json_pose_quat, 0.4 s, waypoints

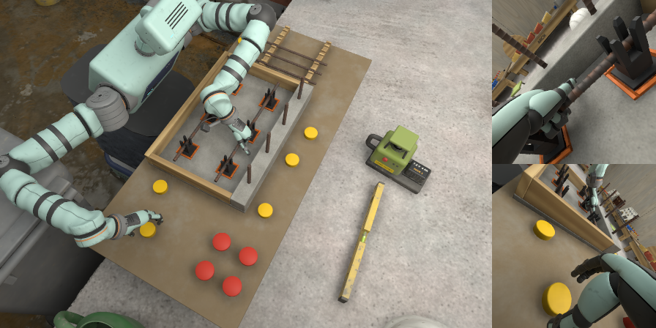R 437 -452 240, 1 0 -100, 50 87 0, 66, tips 12 0 105, 18 78 106, 3 78 106. L 536 -58 207, -5 0 -100, -99 -10 5, 0, tips 53 -82 67, 19 -38 47, 4 -38 46. Base. Camera 844 -593 1217, -22 41 -88, 88 48 0
{"right": {"position": [0.437, -0.452, 0.240], "rotation": [0.002, 0.256, 0.967, 0.002], "gripper": 0.066, "thumb": [0.012, 0.000, 0.105], "index": [0.018, 0.078, 0.106], "middle": [0.003, 0.078, 0.106]}, "left": {"position": [0.536, -0.058, 0.207], "rotation": [0.017, 0.741, -0.671, -0.020], "gripper": 0.000, "thumb": [0.053, -0.082, 0.067], "index": [0.019, -0.038, 0.047], "middle": [0.004, -0.038, 0.046]}, "base": [0.000, 0.000, 0.000]}

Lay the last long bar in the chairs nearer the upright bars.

{"right": {"middle": [0.003, 0.078, 0.105]}, "left": {"position": [0.536, -0.057, 0.204], "rotation": [0.016, 0.742, -0.670, -0.021], "thumb": [0.053, -0.081, 0.067], "index": [0.020, -0.039, 0.045], "middle": [0.004, -0.039, 0.043]}}
